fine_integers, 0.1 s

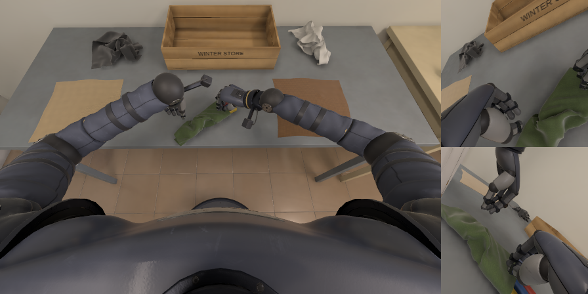R 528 0 38, 20 34 -92, 48 79 39, 0, tips 14 43 123, 21 51 126, 3 49 125, -13 47 122, -28 49 109. L 479 141 68, -13 -6 -99, -91 -40 14, 8, tips 14 -35 124, 21 -59 125, 4 -59 125, -13 -59 121, -28 -61 110. Base. Head 0 66. Camera 110 0 596, 41 0 -91, 0 -100 0
52841,3,3753,8006,28658,5860,0,1413,4325,12341,2124,5074,12567,344,4877,12529,-1267,4729,12199,-2756,4868,10934,47922,14097,6810,25290,-16484,-1201,831,1450,-3539,12394,2086,-5884,12486,408,-5856,12495,-1262,-5945,12141,-2793,-6102,10960,0,0,0,11,11502

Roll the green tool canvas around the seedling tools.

52993,-244,3945,6133,29262,6152,0,1613,4825,12141,2024,4574,12367,444,4877,12429,-1267,5129,12199,-2756,5268,10934,47917,13636,7485,25159,-17520,-750,1497,1550,-3139,12394,2086,-6184,12486,408,-6256,12495,-1262,-6167,12147,-2793,-6502,10960,-8,0,-3,1,11498
